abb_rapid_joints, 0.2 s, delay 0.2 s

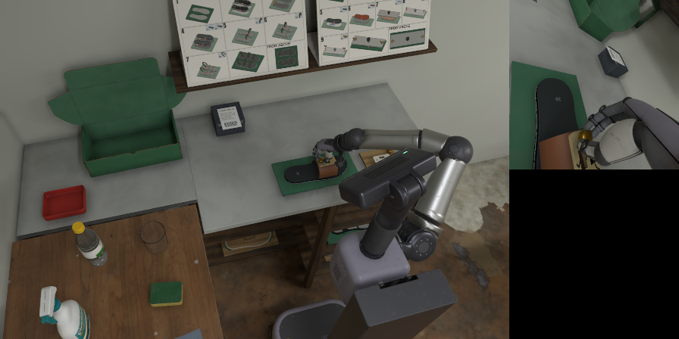R joints 143 38 41 114 -74 -33 29, 489 -49 94, -1 0 -100, 82 58 -1, 11, tips 13 29 104, 20 52 105, 5 52 105, -8 36 47. Torso joints 725. Base. Camera -339 448 1274, 57 -17 -80, -26 -97 2
MoveAbsJ [142.5,37.6,40.9,114.3,-74.2,-33.0,28.6], vmax, fine, tool0;
g_MoveTo 10.9;
Set_thumb [13.0,28.7,103.8];
Set_index [19.7,52.1,104.6];
Set_middle [4.7,52.4,104.8];
Set_ring [-8.3,35.5,47.5];
Set_torso [725.1];
Set_base [0.0,0.0,0.0];

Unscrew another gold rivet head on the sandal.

MoveAbsJ [117.0,44.0,66.3,93.8,-43.6,-58.4,-50.4], vmax, fine, tool0;
g_MoveTo 0.0;
Set_thumb [12.3,37.3,100.8];
Set_index [18.8,49.0,103.9];
Set_middle [4.7,46.6,102.8];
Set_ring [-9.1,36.2,46.8];
Set_base [-0.1,-0.1,0.0];
